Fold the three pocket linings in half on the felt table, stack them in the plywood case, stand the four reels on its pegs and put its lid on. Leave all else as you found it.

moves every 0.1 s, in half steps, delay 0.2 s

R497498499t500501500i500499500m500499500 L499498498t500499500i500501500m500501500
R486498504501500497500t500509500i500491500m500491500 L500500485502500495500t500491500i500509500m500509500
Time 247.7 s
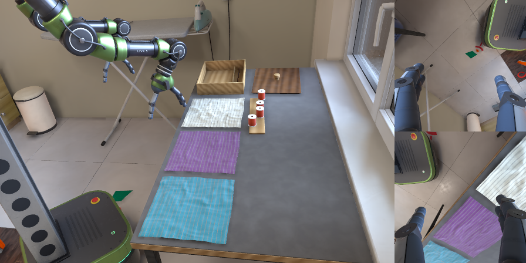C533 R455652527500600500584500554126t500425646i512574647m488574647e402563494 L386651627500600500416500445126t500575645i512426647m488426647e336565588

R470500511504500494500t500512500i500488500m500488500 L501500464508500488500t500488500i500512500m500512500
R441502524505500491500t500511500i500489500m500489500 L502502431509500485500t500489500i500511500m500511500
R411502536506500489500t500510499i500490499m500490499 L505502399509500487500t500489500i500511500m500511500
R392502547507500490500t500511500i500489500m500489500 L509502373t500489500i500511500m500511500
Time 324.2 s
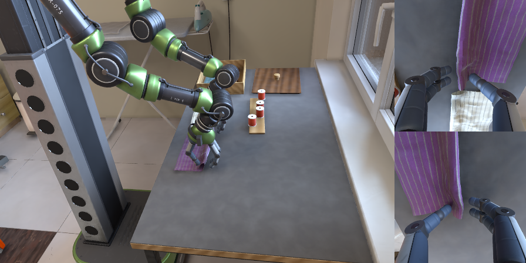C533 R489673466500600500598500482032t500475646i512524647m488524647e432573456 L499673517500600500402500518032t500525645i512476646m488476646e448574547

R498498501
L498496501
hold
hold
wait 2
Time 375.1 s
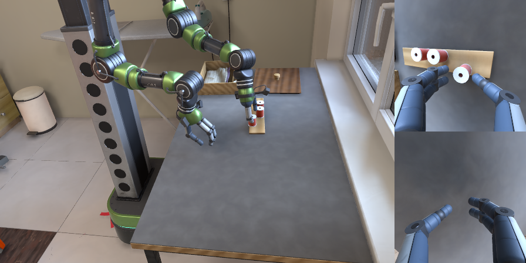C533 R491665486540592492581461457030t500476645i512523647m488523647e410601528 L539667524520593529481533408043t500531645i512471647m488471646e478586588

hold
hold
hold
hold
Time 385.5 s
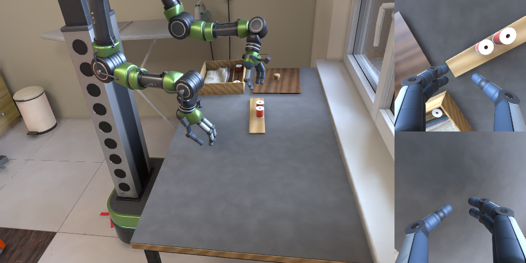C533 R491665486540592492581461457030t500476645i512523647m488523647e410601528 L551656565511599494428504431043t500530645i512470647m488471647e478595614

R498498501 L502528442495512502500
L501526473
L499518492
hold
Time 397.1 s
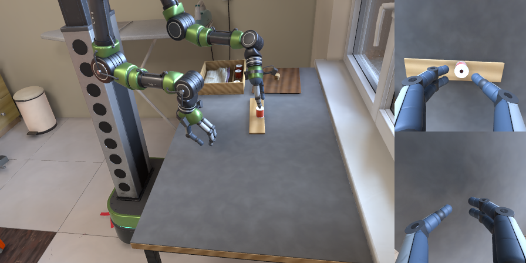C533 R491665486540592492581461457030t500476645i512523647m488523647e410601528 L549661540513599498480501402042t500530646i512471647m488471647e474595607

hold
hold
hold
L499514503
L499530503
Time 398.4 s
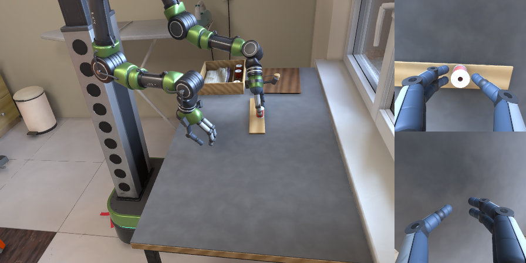C533 R491665486540591492581461457030t500476645i512523647m488523647e410601528 L549669540513599497480500402042t500530646i512471647m488471647e476594607

Lt500491500i500509500m500509500
Lt500498499i500502499m500502499
Lt500494498i500505499m500505499
Lt500494500i500506500m500505500
Lt500496500i500504500m500504500
Lt500497501i500504501m500504501
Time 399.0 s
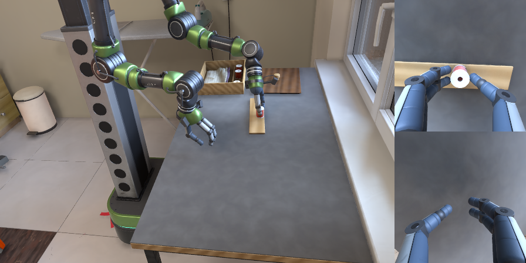C533 R491665486540592492581461457030t500476645i512523647m488523647e410601528 L549669540513599497480500402032t500525645i512475646m488476646e476594607

Lt500499500i500501500m500501500
Lt500495498i500504499m500504499
Lt500490497i500507498m500507498
Lt500489496i500508497m500508497
hold
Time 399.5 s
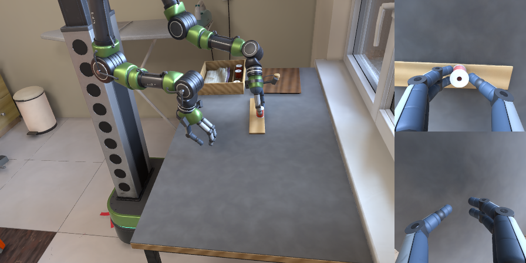C533 R491665486540592492581461457030t500476645i512523647m488523647e410601528 L549669540513599497480500402026t500522645i512479647m488478647e476594607

Lt500489496i500509497m500509497
Lt500490497
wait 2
L498476501
L498450505
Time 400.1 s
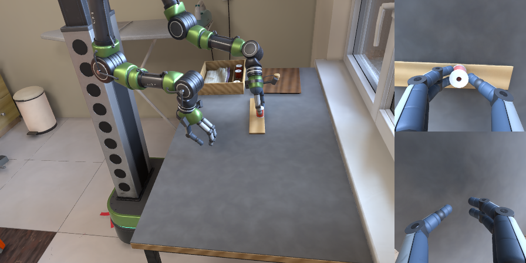C533 R491665486540591492581461457030t500476645i512523647m488523647e410601528 L549669540513599497480500402024t500520645i512479646m488479646e476594607

L495416522
L491400548
L484414591
L476444631
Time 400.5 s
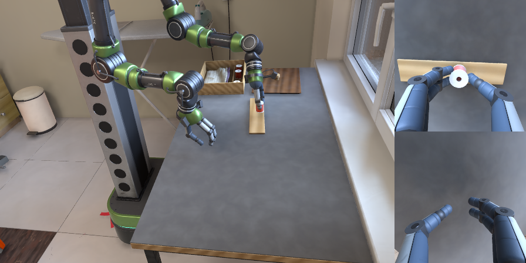C533 R491665486540592492581461457030t500476645i512523647m488523647e410601528 L549659542514599497480499402024t500520645i512479646m488479646e473596609

L469472661502498499500
L466488673
L466496678
L466500678501498502500
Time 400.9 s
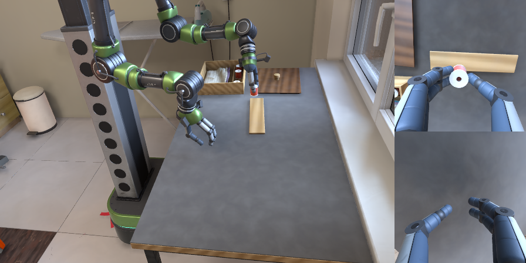C533 R491665486540591492581461457030t500476645i512523647m488523647e410601528 L544652565514599497480500402024t500520645i512479646m488479646e462600620

L466500678501498502500
L466500678
L468500677502498499500
L467500675
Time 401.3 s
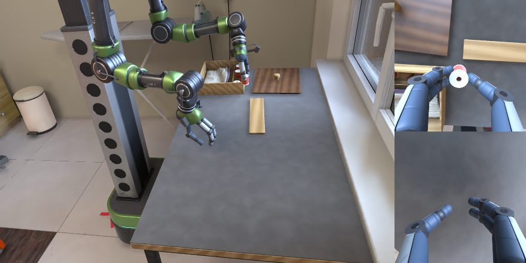C533 R491665486540591492581461457030t500476645i512523647m488523647e410601528 L539652592514599497481499402024t500520645i512479646m488479646e450602627

L468502663503498501500
L471506645503498501500
L480518606
L487528565
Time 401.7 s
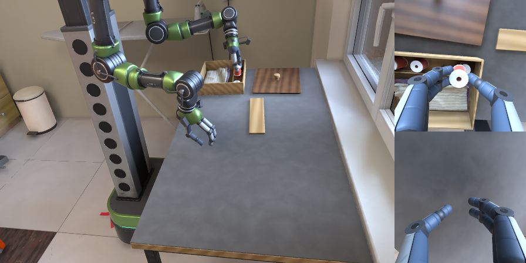C533 R491665486540591492581461457030t500476645i512523647m488523647e410601528 L533652618514599497482499402024t500520645i512479646m488479646e443602628

L492532532
L495528513
L498518505
L498512501
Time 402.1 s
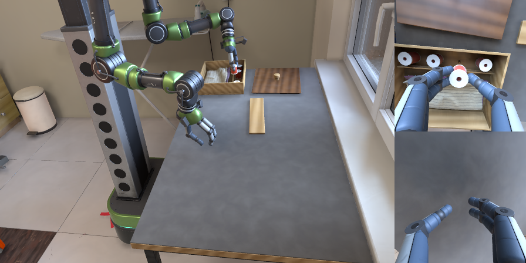C533 R491665486540592492581461457030t500476645i512523647m488523647e410601528 L532657626514599498482500402024t500520645i512479646m488479646e442602628

hold
hold
hold
hold
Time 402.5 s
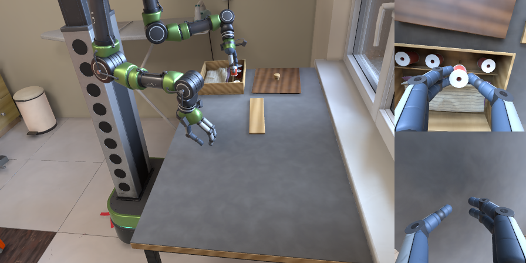C533 R491665486540592492581461457030t500476645i512523647m488523647e410601528 L532658626514599498483500402024t500520645i512479646m488479646e442602628

L505504498
L514508496500498500500
L521516493503498501500
L523524492
L519528494
L509532496
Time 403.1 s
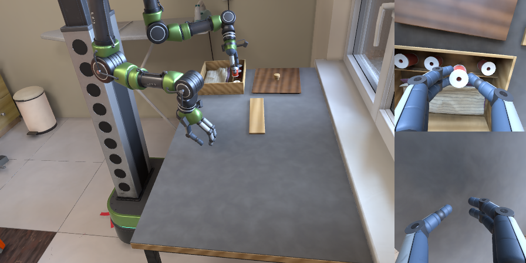C533 R491665486540592492581461457030t500476645i512523647m488523647e410601528 L534660626513599499483501401024t500520645i512479646m488479646e445602629

L502534499
L500534500
L498532501
L498528501
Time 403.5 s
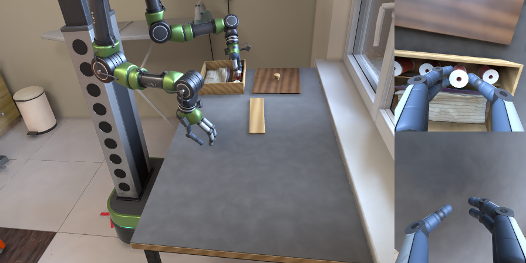C533 R491665486540592492581461457030t500476645i512523647m488523647e410601528 L536665625513599499483501401024t500520645i512479646m488479646e447602629

L498518501
hold
hold
hold
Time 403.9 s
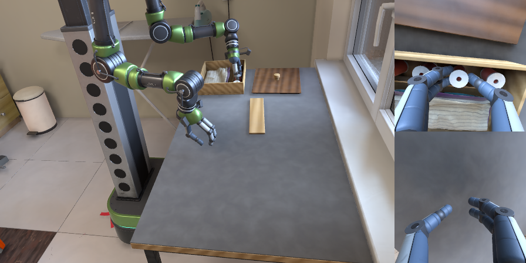C533 R491665486540592492581461457030t500476645i512523647m488523647e410601528 L536670625513599499483501401024t500520645i512479646m488479646e447602629

hold
Lt500495499i500504499m500505499
Lt500501500i500501500m500501500
Lt500501500i500498500m500498500
Lt500502500i500497500m500497500
Lt500503500i500496500m500496500
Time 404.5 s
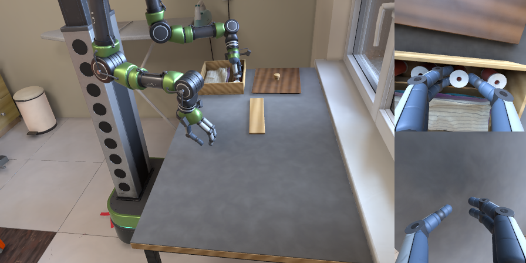C533 R491665486540592492581461457030t500476645i512523647m488523647e410601528 L536670625513599499483501401027t500522645i512479647m488478647e447602629

Lt500508500i500493500m500493500
Lt500507500m500495500
hold
hold
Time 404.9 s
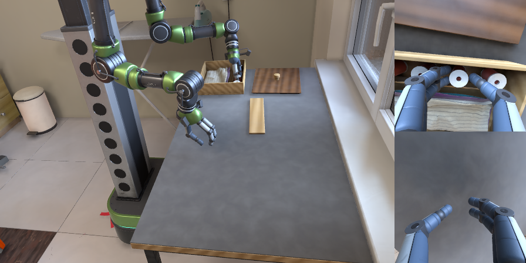C533 R491665486540592492581461457030t500476645i512523647m488523647e410601528 L536670625513599499483501401039t500528645i512473647m488472647e447602629

Lt500501500
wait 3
L500498500
L500484500
L498462501
L504438494
L515420485501500502500
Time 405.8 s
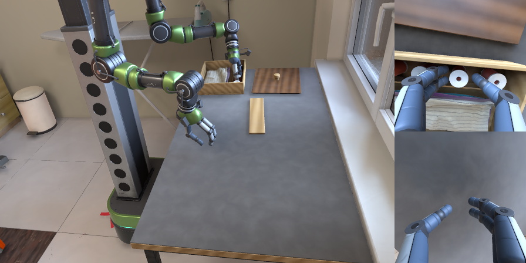C533 R491665486540592492581461457030t500476645i512523647m488523647e410601528 L536669625513599499483501401042t500530645i512471647m488471647e447602629

L545424462500502504500
L584446434500504509500
L617472408500506511500
L636486393501506513500
